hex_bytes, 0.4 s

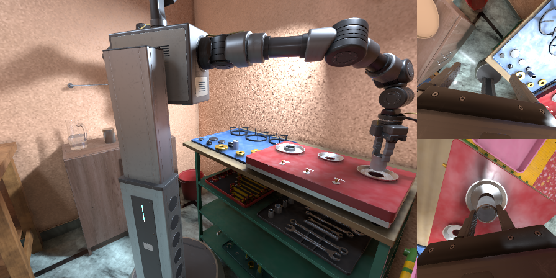R 622 283 650, 0 100 0, -19 0 -98, 44. L -169 43 1422, 0 100 0, 93 0 -37, 110. Base. Camera 436, -1 30 95, 100 2 0

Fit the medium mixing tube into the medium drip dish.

80480483A800800800B01800800800800800800000800800800
